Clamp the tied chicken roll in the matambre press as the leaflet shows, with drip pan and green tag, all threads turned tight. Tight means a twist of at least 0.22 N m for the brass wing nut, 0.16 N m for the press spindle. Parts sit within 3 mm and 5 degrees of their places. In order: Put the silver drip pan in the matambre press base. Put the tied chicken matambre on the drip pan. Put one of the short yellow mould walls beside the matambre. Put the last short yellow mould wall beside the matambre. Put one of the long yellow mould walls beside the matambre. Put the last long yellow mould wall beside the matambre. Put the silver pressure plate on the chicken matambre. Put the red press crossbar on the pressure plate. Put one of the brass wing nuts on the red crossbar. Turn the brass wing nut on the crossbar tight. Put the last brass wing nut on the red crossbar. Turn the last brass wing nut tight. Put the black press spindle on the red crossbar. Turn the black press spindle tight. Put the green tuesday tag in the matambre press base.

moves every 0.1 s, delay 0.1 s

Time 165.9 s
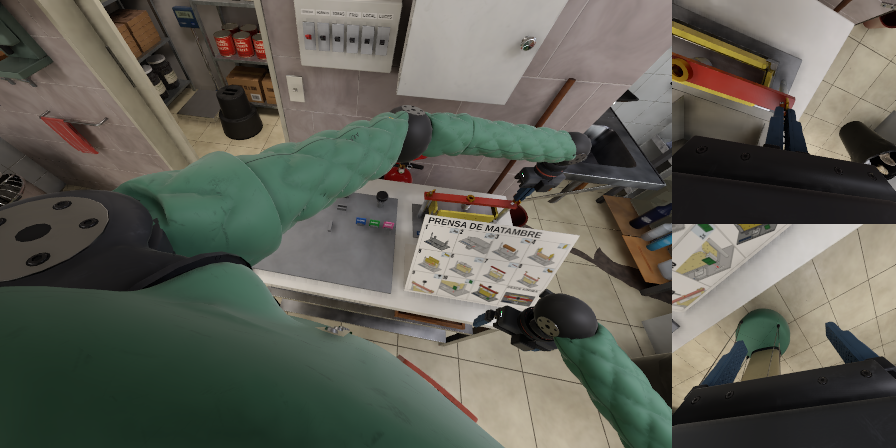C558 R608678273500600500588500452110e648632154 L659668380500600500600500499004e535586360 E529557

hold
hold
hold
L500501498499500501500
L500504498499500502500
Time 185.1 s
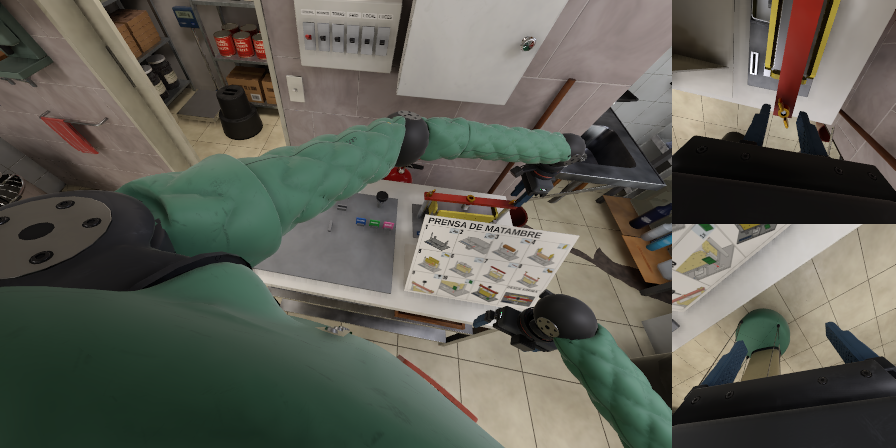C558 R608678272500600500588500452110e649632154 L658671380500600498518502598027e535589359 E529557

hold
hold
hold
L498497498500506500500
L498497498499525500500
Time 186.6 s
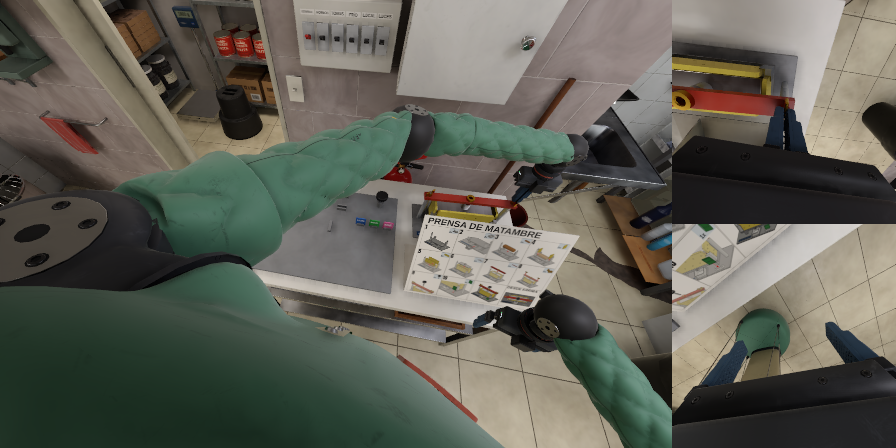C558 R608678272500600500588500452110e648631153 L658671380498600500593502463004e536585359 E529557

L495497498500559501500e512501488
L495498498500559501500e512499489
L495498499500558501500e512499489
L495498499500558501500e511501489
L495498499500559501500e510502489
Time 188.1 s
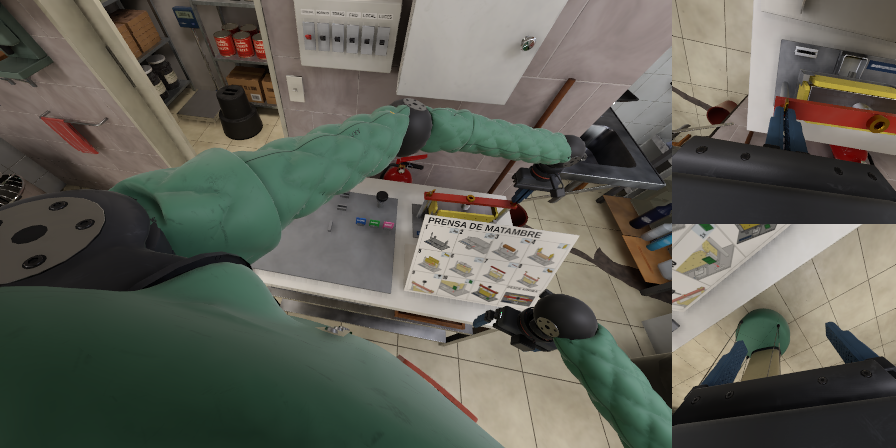C558 R608678273500600500588500452110e648632154 L658671380502600500405502532004e535584361 E529557

L498498500500555499500
L498498500500554499500e512503488
L498498500500536499500
L498498500500516500500
hold
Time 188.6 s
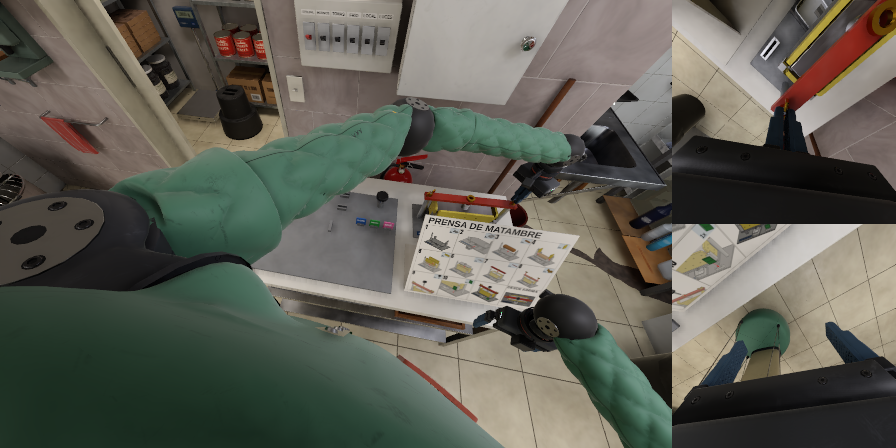C558 R608678272500600500588500452110e649632154 L658671380501600498466502594004e536583361 E529557

hold
L498497499500500499540
L498497499500500499540
L498497499500500500540
L498498499500500500540
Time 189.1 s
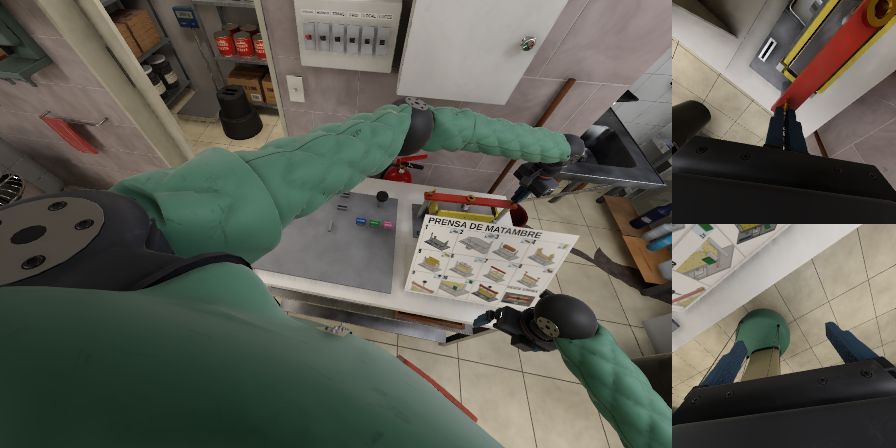C558 R608678272500600500588500452110e649632154 L658671380501600498469503595010e535583361 E529557

L498498499
hold
L498498500500499500500
L498498500500482500500
L498498499501461500500
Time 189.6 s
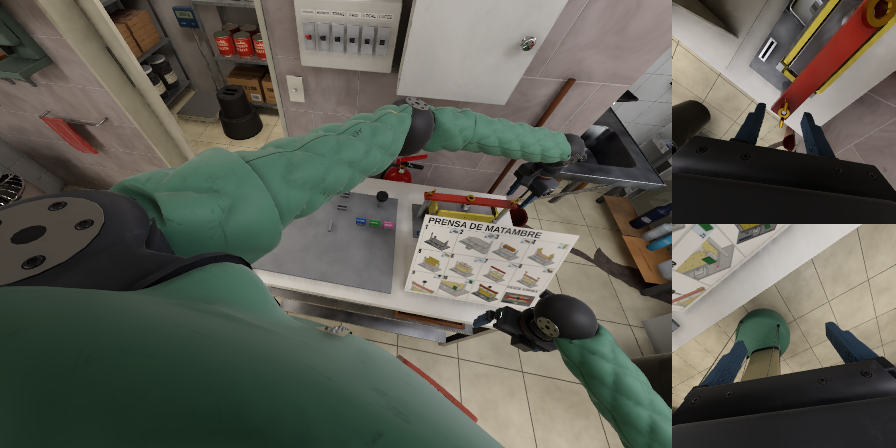C558 R608678272500600500588500452110e649632154 L658671380501600498467503594050e536583361 E529557

L498498499501449500500e509504490
L498498499500446500500
L499497500500445500500e511503488
L498499499500445500500
L499498500500445500500e511502488
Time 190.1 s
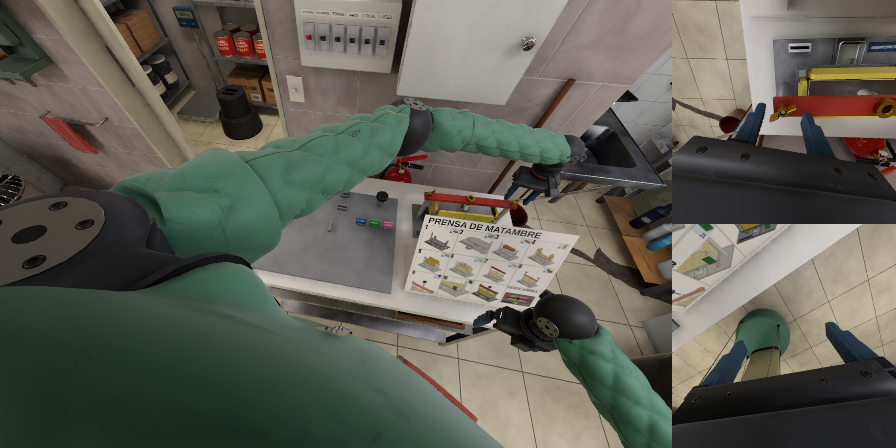C558 R608678272500600500588500452110e649631154 L659671380502600500405502530050e535583361 E529557

L498498500500444500500
L498497500501443500500
L497498499500444500500
L497498499500443500500e514506486
L498498499500442500500
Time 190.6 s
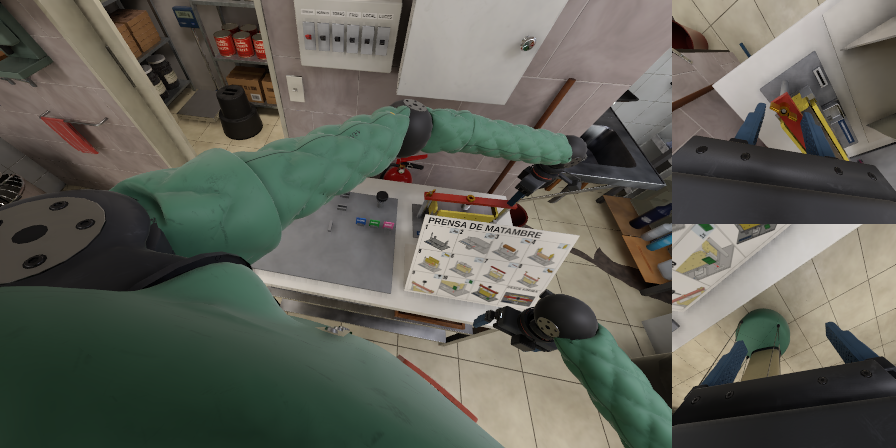C558 R608678272500600500588500452110e649631154 L658671380501600502424502435050e535584361 E529557

L498498499500443500500e515502486
L497499499500442500500
L498497500500442500500
L498498499500443500500
L497498499500443501500e514505484
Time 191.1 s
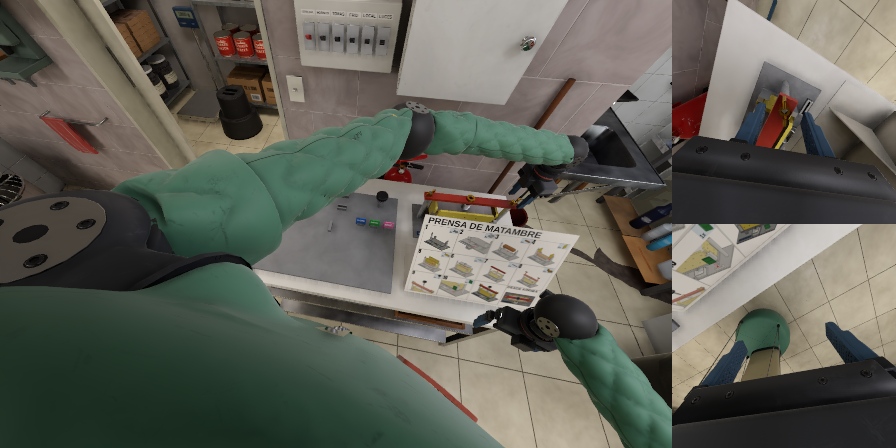C558 R608678272500600500588500452110e649632154 L658671380499600502517502401050e536584360 E529557

L498498499500442500500
L498497500501443500500
L497498499500442500500e512505487
L498498498500442500500
L498498499500442500500
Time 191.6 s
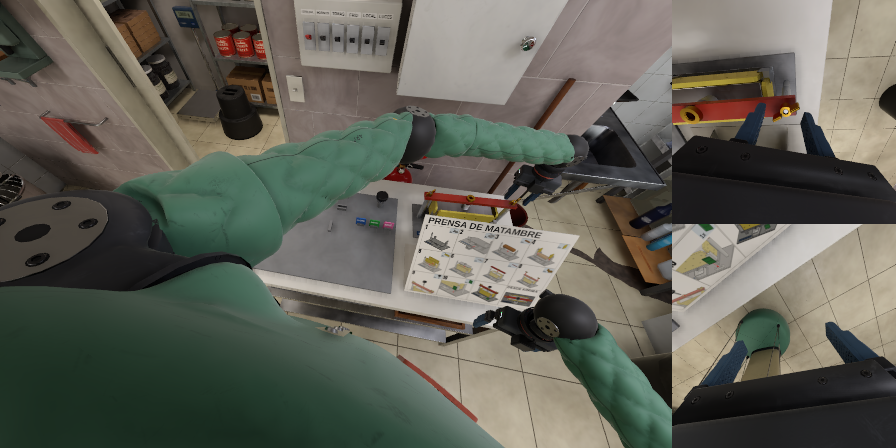C558 R608678272500600500588500452110e649632154 L658671380497600499594502465050e537586359 E529557

L498499498500444500500e511506487
L498498499500444500500
L499497499501443500500
L498499499501441500500e509506489
L498498499500443500500
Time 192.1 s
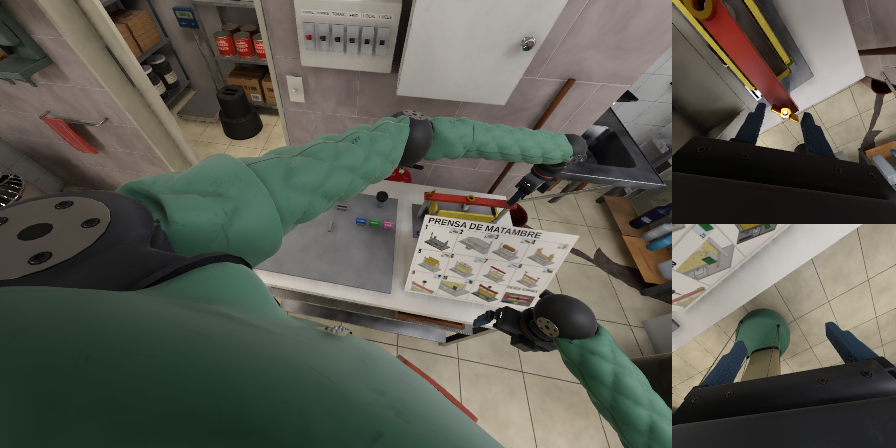C558 R608678272500600500588500452110e649632154 L658672380498600498578503562050e536588358 E529557

L498497500500442500500
L498498499500454500500e509504490
L498498499500476500500
hold
hold
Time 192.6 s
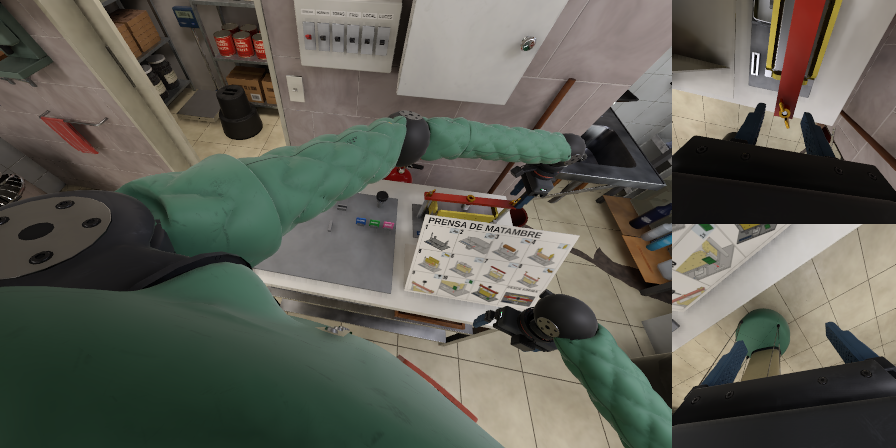C558 R608678272500600500588500452110e649632154 L658671380500600497517503598050e535589359 E529557

hold
L498498499501500499460
L498498499501500499460
L498498500500500500460
L498498499500500500478
L499498498
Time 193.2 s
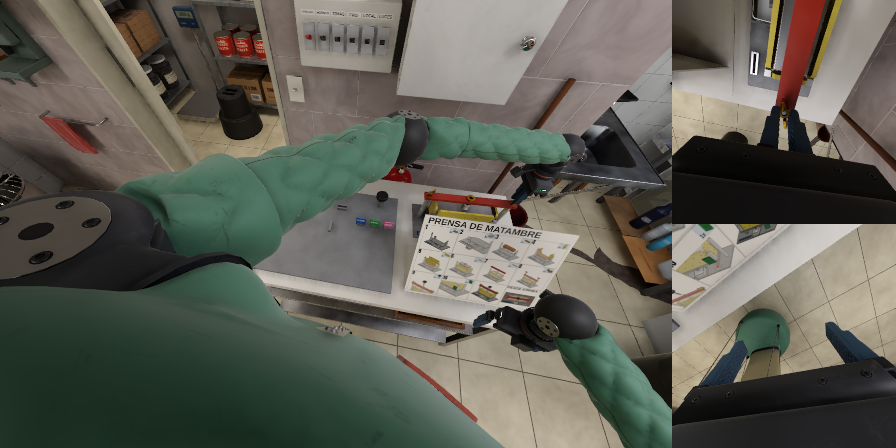C558 R608678272500600500588500452110e649632154 L658671380500600498517502598005e535589360 E529557

hold
L499498498500513500500
L498498498499535500500
L498498498499551500500e516498486
L498498498499557500500
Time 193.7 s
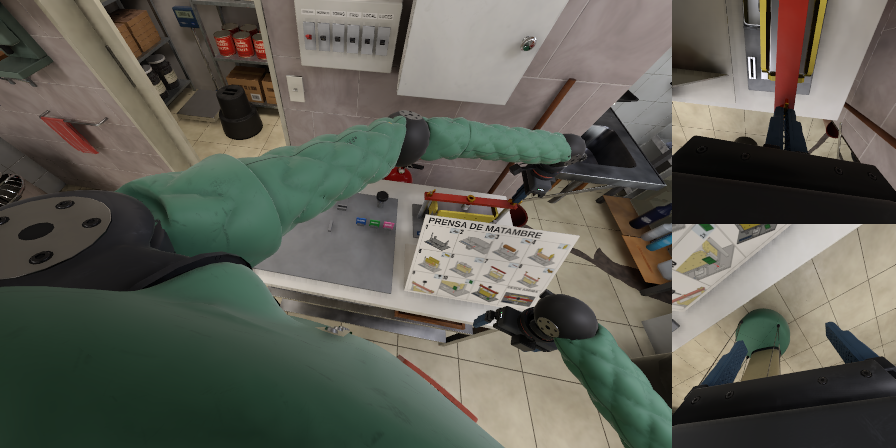C558 R608678272500600500588500452110e649631154 L658671380500600498538502592004e535589359 E529557

L498498498500558500500
L497498497500558500500e515499487
L497498497499558500500
L497498497499558501500
L496498497499559501500e514500486
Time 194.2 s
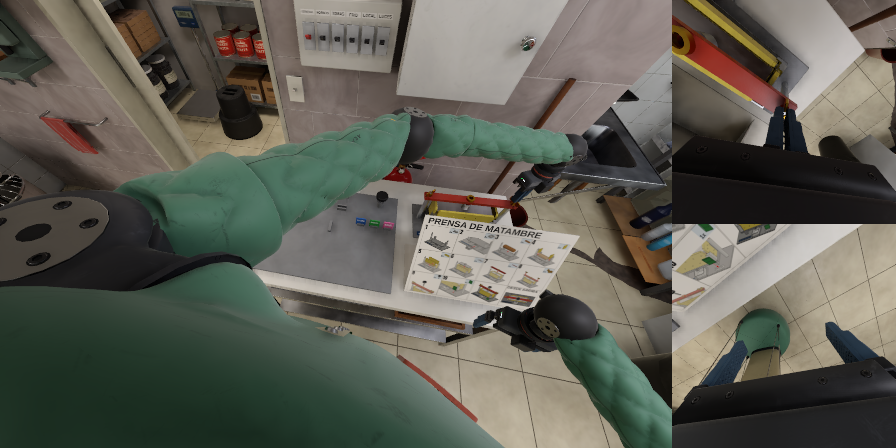C558 R608678272500600500588500452110e648631153 L658671380498600499599502516004e536586359 E529557

L496498497499558501500e514499486
L495498497499559501500e513500487
L495498497500558501500e512501488
L495498498500558501500e512501488
L495498498500558501500e512503488
